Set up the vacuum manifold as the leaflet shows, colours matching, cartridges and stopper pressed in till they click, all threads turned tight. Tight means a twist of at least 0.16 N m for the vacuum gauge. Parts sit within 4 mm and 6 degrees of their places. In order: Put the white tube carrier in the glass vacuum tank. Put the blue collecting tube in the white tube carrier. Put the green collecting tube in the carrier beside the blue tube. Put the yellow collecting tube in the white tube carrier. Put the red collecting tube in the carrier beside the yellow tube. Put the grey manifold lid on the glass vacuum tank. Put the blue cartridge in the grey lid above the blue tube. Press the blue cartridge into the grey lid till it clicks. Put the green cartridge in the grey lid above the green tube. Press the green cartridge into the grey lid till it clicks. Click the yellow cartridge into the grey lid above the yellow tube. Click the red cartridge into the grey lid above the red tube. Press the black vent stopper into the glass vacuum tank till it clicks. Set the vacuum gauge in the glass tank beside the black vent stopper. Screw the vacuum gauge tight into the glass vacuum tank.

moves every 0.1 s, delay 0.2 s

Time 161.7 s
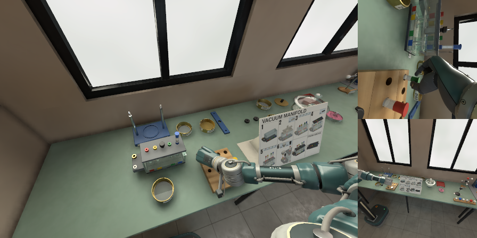C546 R531656342520574565406497533016t517525624i516567626m507545565r490542558l478541552e612578282 E488546

Rm499499507r500500502
Rt499498500r500500502l500500502
Rm500501502
R500493499r500500502
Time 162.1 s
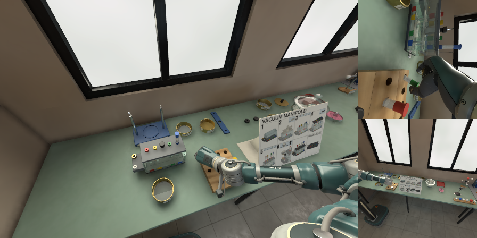C546 R531656342520574565406497533031t516515624i515579625m506543573r490541562l478540557e612578282 E488546

R503483498r500500502l500500501
R504477499499502501500r500500502
R503481500496506504500r500500502l501500501
R501488502494511506500
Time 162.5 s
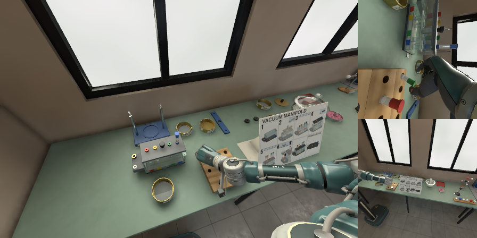C546 R532651342520574564406496534032t515514624i515579625m506544574r490540565l478540558e614574280 E488546

R501493503492514508500
R500494502491514508500l500499501
R500494502491514509500
R500495502492515509500
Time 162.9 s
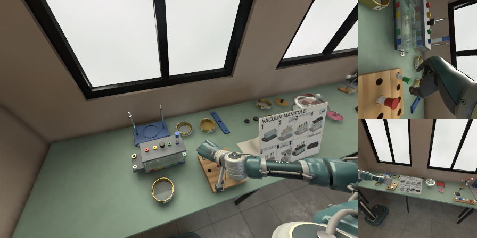C546 R533647343522583552414492550032t515514624i515579625m506544574r490540566l479540559e614573281 E488546

R500496502491515509500
R500496503491514508500
R500495503491514508500
R500495503491515508500
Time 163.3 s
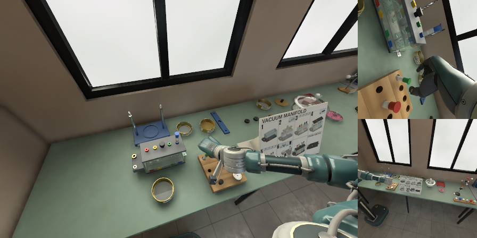C546 R534646344520591536427489568032t515514624i515579625m506544574r490540566l479539560e614573282 E488546

R501495503491515509500
R501496503492514509500
R502496503492514509500
R501496502491514508500
